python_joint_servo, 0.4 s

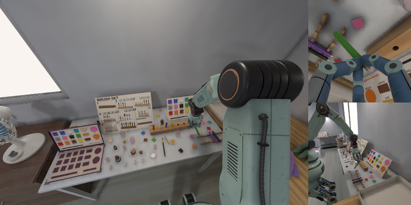R joints 16 25 111 -24 29 -6, 441 -190 108, 8 -26 -96, 98 19 3, 2, tips 0 -4 144, 10 4 146, -11 3 146. Torso joints 255. Base. Camera 56 193 730, 73 -15 -67, -20 -98 0
arm.servo_j([0.272, 0.436, 1.941, -0.415, 0.503, -0.102])
arm.gripper.move(0.002)
arm.move_thumb(0.000, -0.004, 0.144)
arm.move_index(0.010, 0.004, 0.146)
arm.move_middle(-0.011, 0.003, 0.146)
torso.move(0.255)
base.move(0.000, 0.000, 0.000)

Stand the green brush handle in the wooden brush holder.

arm.servo_j([0.277, 0.305, 2.135, -0.454, 0.136, -0.073])
arm.gripper.move(0.000)
arm.move_thumb(0.000, -0.001, 0.142)
arm.move_index(-0.001, 0.000, 0.140)
arm.move_middle(-0.001, 0.000, 0.141)
